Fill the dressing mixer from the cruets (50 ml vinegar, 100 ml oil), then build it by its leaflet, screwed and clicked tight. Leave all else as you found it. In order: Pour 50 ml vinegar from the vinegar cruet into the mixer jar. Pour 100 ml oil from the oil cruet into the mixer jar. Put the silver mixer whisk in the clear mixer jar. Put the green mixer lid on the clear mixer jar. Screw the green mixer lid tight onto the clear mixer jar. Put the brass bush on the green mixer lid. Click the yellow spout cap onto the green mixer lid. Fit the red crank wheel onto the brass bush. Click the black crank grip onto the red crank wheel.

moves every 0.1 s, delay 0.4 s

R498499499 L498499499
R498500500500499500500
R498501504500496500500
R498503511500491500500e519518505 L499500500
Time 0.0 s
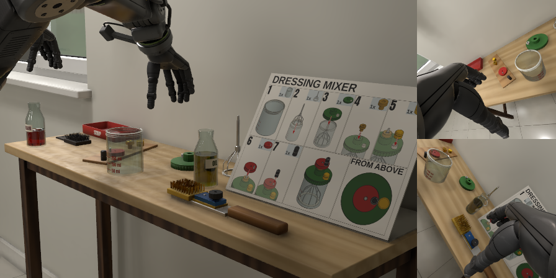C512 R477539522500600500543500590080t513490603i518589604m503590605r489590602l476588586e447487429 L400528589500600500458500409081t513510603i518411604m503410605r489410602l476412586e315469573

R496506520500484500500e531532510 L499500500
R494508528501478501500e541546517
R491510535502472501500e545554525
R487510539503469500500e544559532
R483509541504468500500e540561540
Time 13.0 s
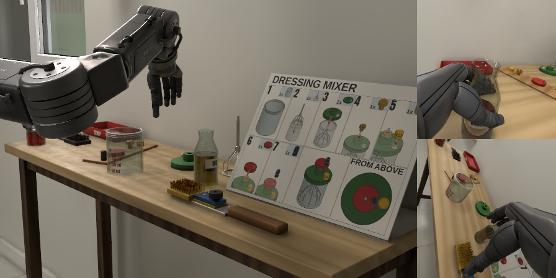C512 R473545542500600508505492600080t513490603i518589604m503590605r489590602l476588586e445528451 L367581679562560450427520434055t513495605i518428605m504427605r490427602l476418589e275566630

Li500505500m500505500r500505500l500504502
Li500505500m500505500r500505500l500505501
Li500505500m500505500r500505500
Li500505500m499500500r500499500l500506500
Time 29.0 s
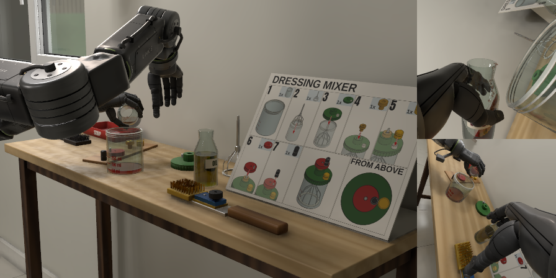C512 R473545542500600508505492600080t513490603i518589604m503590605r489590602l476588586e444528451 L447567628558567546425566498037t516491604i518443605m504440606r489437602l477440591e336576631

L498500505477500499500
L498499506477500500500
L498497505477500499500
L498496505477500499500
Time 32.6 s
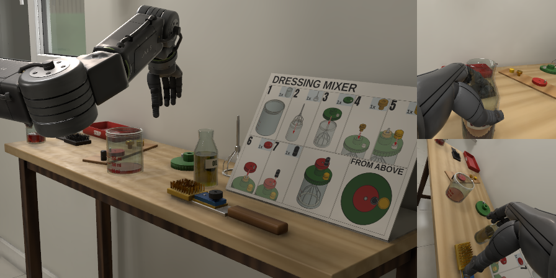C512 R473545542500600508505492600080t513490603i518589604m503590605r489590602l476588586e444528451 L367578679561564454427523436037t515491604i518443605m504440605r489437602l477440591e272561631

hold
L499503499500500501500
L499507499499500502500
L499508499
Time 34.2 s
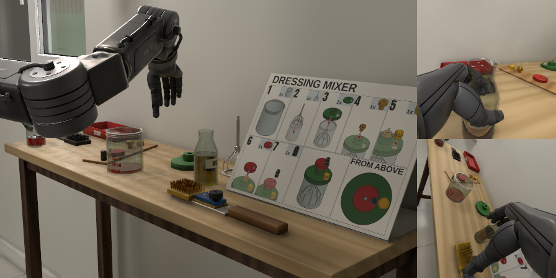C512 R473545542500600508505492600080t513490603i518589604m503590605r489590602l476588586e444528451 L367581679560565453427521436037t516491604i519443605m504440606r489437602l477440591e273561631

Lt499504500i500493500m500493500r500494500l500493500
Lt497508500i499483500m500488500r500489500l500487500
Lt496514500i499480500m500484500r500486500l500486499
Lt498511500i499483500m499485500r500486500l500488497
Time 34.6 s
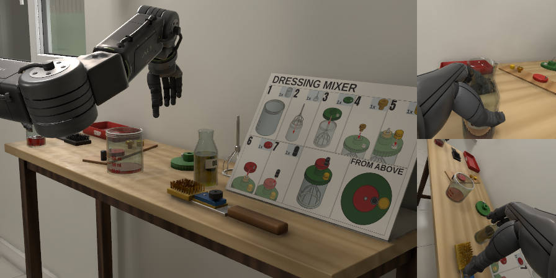C512 R473545542500600508505492600080t513490603i518589604m503590605r489590602l476588586e444528451 L367581679560565453426521436042t516494604i519440605m504438606r489435602l477438591e273561631

Lt499504500m499490499l500492497
Lt500498500r500496500l500494497
L498499500
L494495503
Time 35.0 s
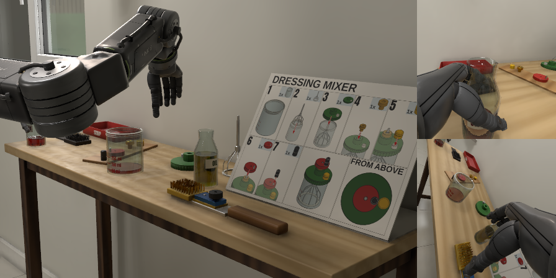C512 R473545542500600508505492600080t513490603i518589604m503590605r489590602l476588586e444528451 L367581679560565453426521436070t513505604i518422606m504423606r489422602l477423591e273562631

L489490507
L482484511
L477479514
L474469516
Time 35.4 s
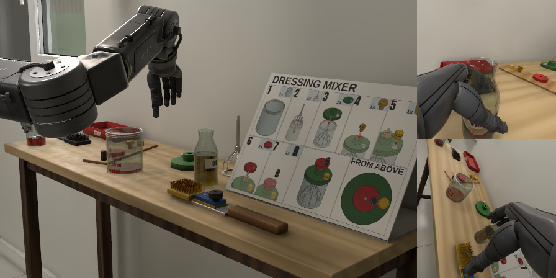C512 R473545542500600508506492600080t513490603i518589604m503590605r489590602l476588586e444528451 L367581679560565453426521436077t513505604i518416606m503416605r489416602l477418589e273562631

L475459516501500500500e491477507
L484452508503502501500e492472509
L494453498505504503500
L502463488509508505500
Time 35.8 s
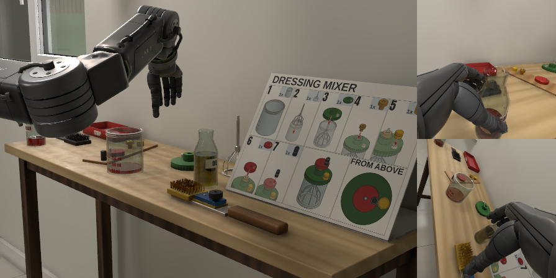C512 R473545542500600508505492600080t513490603i518589604m503590605r489590602l476588586e444528451 L361576683560565453427521435077t513505604i518416606m503416605r489416602l477419589e271559632

L506475483513510506500
L508483480516512507500
L508487480516513508500
L508488479516513508500
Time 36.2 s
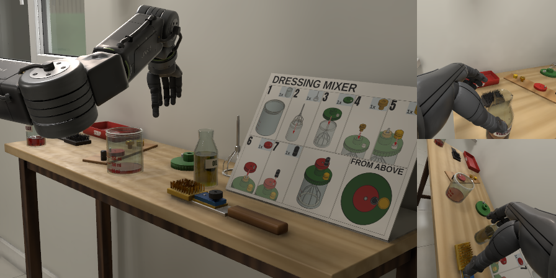C512 R473545542500600508506492600080t513490603i518589604m503590605r489590602l476588586e445528451 L356560685557568454424522438077t513505604i518416606m503416605r489416602l477419589e268551634

L507489478516513508500
L507488478516513508500
L507488479516513508500
L508488479516513508500
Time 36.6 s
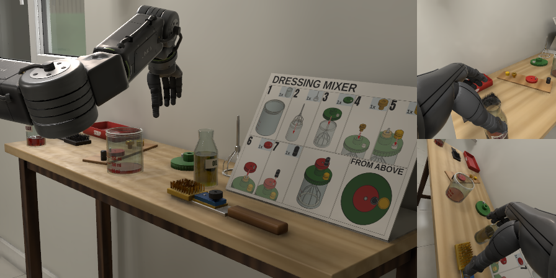C512 R473545542500600508505492600080t513490603i518589604m503590605r489590602l476588586e445528451 L359555679544581461414524454077t513505604i518416606m503416605r489416602l477419589e268544636

L507488478516513508500
L507489478516513508500
L506489478516513508500e501450500
L506489479515512507500
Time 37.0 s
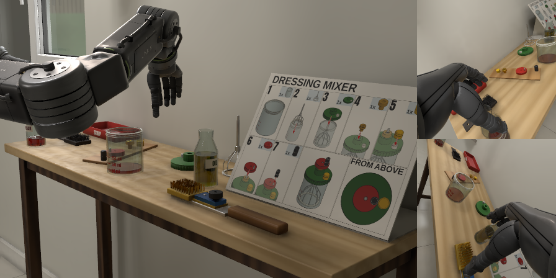C512 R473545542500600508505492600080t513490603i518589604m503590605r489590602l476588586e445528451 L361551671528592473405521476077t513505604i518416606m503416605r489416602l477419589e268534638

L506491480514511507500
L505493484511509505500
L503495489508507504500
L501496494
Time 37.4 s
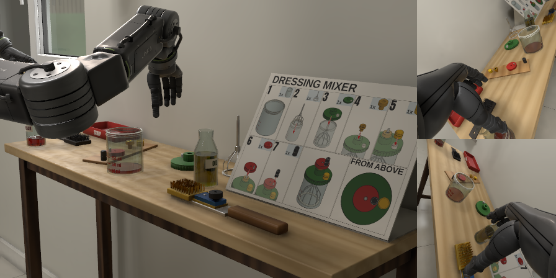C512 R473545542500600508505492600080t513490603i518589604m503590605r489590602l476588586e445528451 L364548666516598487402515492077t513505604i518416606m503416605r489416602l477419589e268522639

L500498497
hold
hold
R501501501502503501500t500502501i500498501m500497500r500497500l500498501
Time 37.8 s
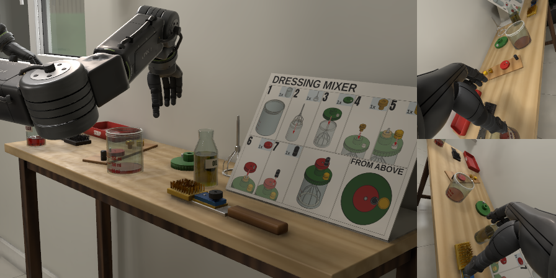C512 R473545542500600508506492600080t513490603i518589604m503590605r489590602l476588586e445529451 L365545661509600499401509504077t513505604i518416606m503416605r489416602l477419589e269511638

R504503503504507503500t500505501i500495501m500495500r500495500l500497502
R507505506507511505500t500504501m500495500r500495500
R509507508510515507500t500504501i500499500m500499500l500498501
R510508509511517508500t500508501i500497501m500499500
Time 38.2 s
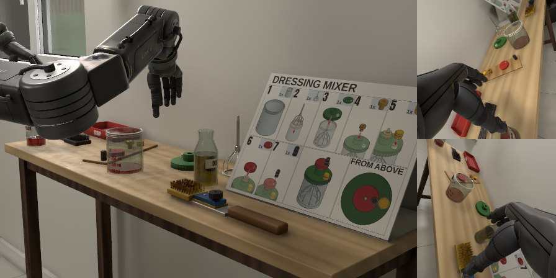C512 R473545542500600508506492599080t513490603i518589604m503590605r489590602l476588586e445528451 L365545661509600499401509505077t513505604i518416606m503416605r489416602l477419589e270510638

R511509509512518509500t500501500i500499500m500499500
R511509509512519509500i500499500
R511509509512519508500
R510509509512519508500
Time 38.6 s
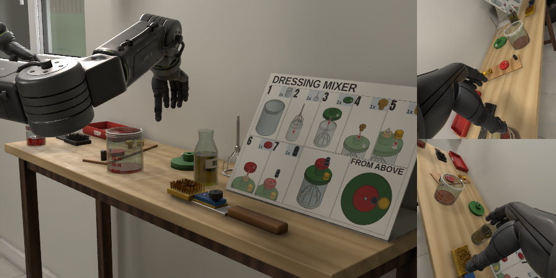C512 R475547545495598517520484597077t513495605i518585605m503585605r490584602l476584588e444528450 L366545661509600499401509505077t513505604i518416606m503416605r489416602l477419589e270510638

R510509509512518508500
R510508510512518508500
R510509510512519509500
R510509510512519509500
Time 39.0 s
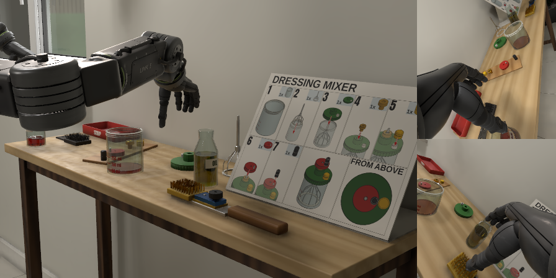C512 R479551549490594532544475586075t513496605i518583605m503584605r490584602l476584588e442526448 L365545661509600499401509505077t513505604i518416606m503416605r489416602l477419589e270510638

R510509509512519508500
R510509510512518508500
R509509510512518508500
R509509510512518509500
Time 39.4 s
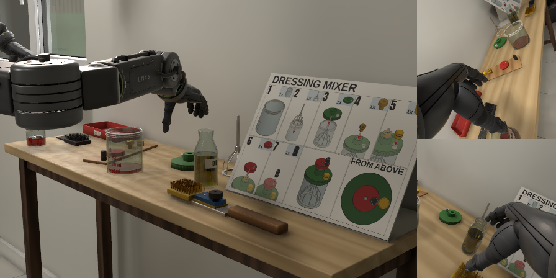C512 R483554553490587548565470570076t513495604i518583605m503584605r490584602l476584588e441526448 L365545661509600499401509505077t513505604i518416606m503416605r489416602l477419589e270510638

R510509510512519509500
R510509510512519509500
R510509510512519509500
R510509510512519509500
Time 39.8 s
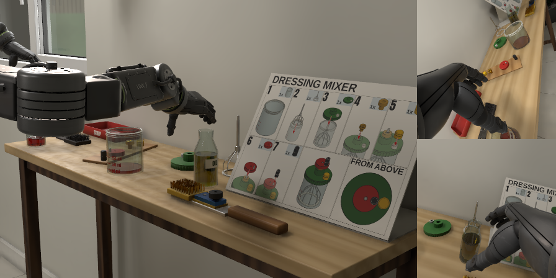C512 R488557558494578563583469546076t513495604i518583605m503584605r490584602l476584588e443530449 L365545661509600499401509505077t513505604i518416606m503416605r489416602l477419589e270510638

R509511510511519508500
R508517509509516507500
R506524507507512505500
R504525508504507503500
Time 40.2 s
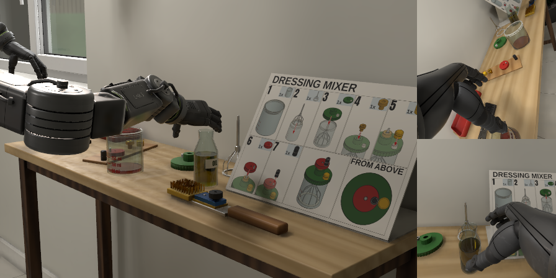C512 R491560561500569573593474525076t513495604i518583605m503584605r490584602l476584588e444535452 L365545661509600499401509505077t513505604i518416606m503416605r489416602l477419589e270510638

R503520509
R501512508
R500505504
hold
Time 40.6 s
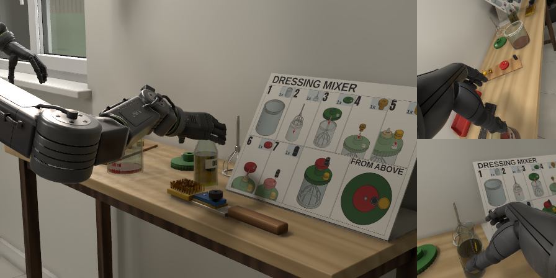C512 R494568565508561579598480505076t513495604i518583605m503584605r490584602l476584588e444549457 L365545661509600499401509505077t513505604i518416606m503416605r489416602l477419589e269510638

hold
hold
hold
hold
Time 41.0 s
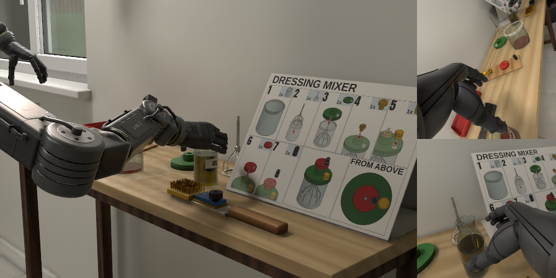C512 R495571567509561579598480504076t513495604i518583605m503584605r490584602l476584588e444553460 L366545661509600499401509505077t513505604i518416606m503416605r489416602l477419589e269510638

R500499498
hold
hold
hold
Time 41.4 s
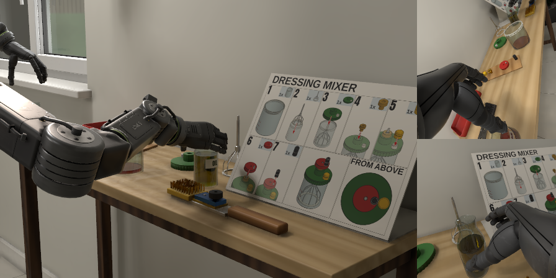C512 R495571567509561579598480504076t513495604i518583605m503584605r490584602l476584588e444553460 L365545661509600499401509505077t513505604i518416606m503416605r489416602l477419589e269510638

R502506507501500500500e502507509
R504512516e503516518
R505517522e503523525
R505518524e502524526 L499500499
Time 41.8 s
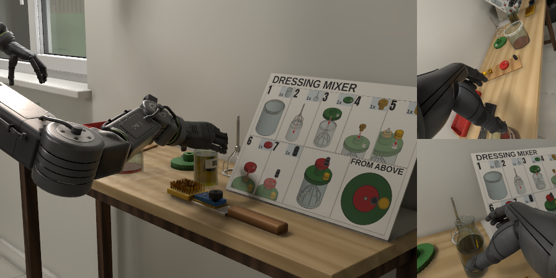C512 R495571567509561579598480504076t513495604i518583605m503584605r490584602l476584588e444553460 L365545661509600499401509505077t513505604i518416606m503416605r489416602l477419589e269510638

R504517522500501499500e501521525
R503514519
R502511515
R502508512
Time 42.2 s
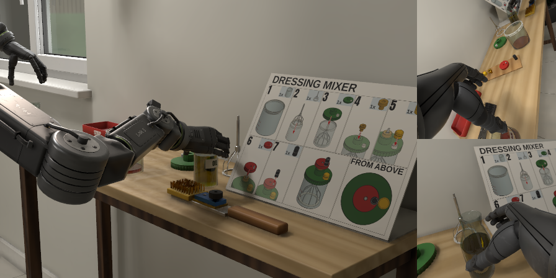C512 R497576574509560579598480504076t513495604i518583605m503584605r490584602l476584588e445559466 L366545661509600499401509505077t513505604i518416606m503416605r489416602l477419589e269510638

R501505507
hold
hold
Rt500503500i500497500m500497500r500497500l500501499
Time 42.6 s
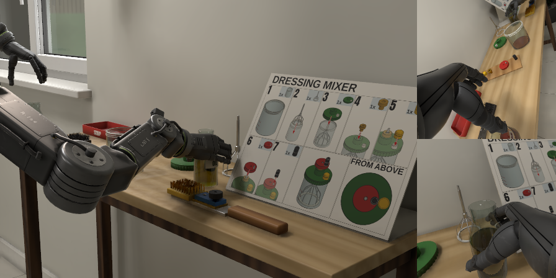C512 R498580580510560579598480503076t513495604i518583605m503584605r490584602l476584588e445564473 L365545661509600499401509505077t513505604i518416606m503416605r489416602l477419589e269510638

Rt500505500i500495500m500495500r500495500l500500501
Rt500505500m500495500r500495500l500501500
Rt500505500i500496500m500495500r500495500l500496502
Rt500505500i500496500m500495500r500495500l501500500
